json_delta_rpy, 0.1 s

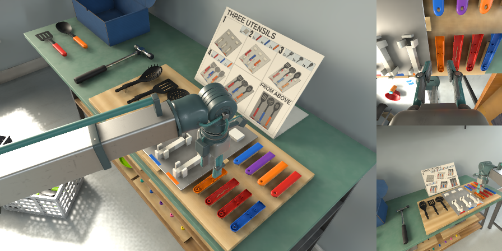R 805 -241 96, 0 0 -100, 0 -100 0, 35. Base. Camera 432 -600 776, 44 54 -71, 77 -63 0

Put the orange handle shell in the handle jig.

{"arm": {"position": {"x": -0.2, "y": -0.3, "z": -3.0}}}
